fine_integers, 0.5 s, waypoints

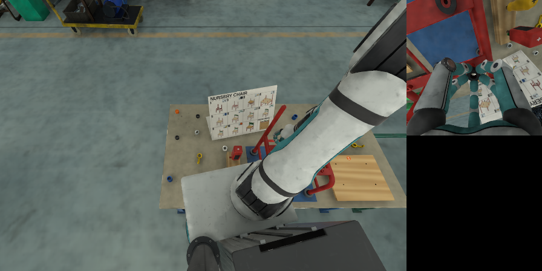R 267 -257 294, 11 8 -99, 99 10 11, 22, tips 0 -20 144, 18 -6 144, 10 14 143, -11 15 143, -19 -6 144. Base. Head -12 62. Camera 4 172 1033, 46 -10 -88, -21 -98 0
26668,-25695,29386,20732,23130,2003,2209,0,-2042,14408,1773,-585,14355,1048,1430,14325,-1136,1521,14347,-1931,-634,14398,0,0,0,-2104,10818

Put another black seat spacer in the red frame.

26720,-25614,27136,20546,22931,2902,740,0,-1637,14212,1166,-330,13973,543,740,13834,-748,1003,14043,-1141,-247,13992,1,-3,0,-2084,10816
